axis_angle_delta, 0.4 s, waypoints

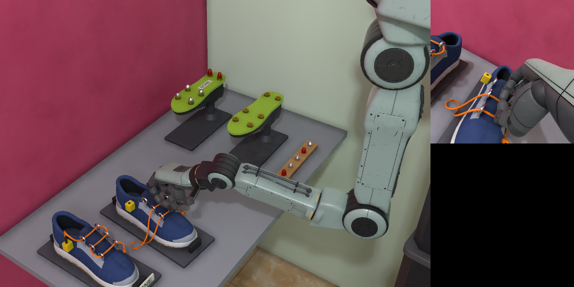R 565 170 899, 27 13 -95, 96 -1 28, 0, tips 22 47 128, 26 65 131, 8 54 76, -14 51 67. Base. Camera -248 897 1928, 52 -60 -61, -76 -65 -1

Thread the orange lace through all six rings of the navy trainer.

position: 0.0 -0.5 0.0; rotation: -0.81 0.07 0.58 2.6; thumb: 0.1 0.7 -0.3; index: 0.1 -0.8 -0.5; middle: 0.0 0.0 0.1; ring: 0.0 0.0 0.0
base: 0.0 0.0 0.0
